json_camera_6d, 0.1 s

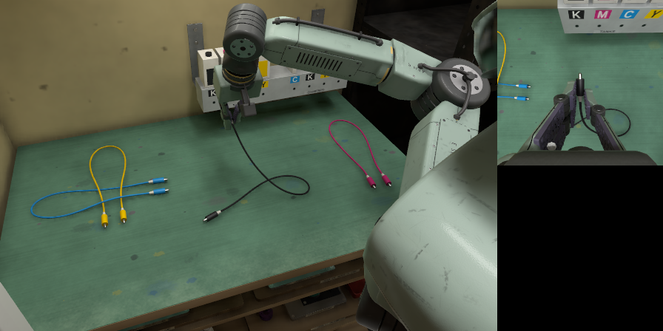R -37 -107 861, -13 45 88, 95 -20 24, 12. Base. Camera 628, 0 -77 -63
{"arm": {"position": [-0.037, -0.107, 0.861], "rotation": [-0.282, -0.869, 0.406, 0.950, -0.196, 0.242], "gripper": 0.012}, "base": [0.000, 0.000, 0.000]}

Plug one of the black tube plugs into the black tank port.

{"arm": {"position": [-0.040, -0.109, 0.866], "rotation": [-0.287, -0.870, 0.401, 0.949, -0.200, 0.244], "gripper": 0.000}, "base": [0.000, 0.000, 0.000]}
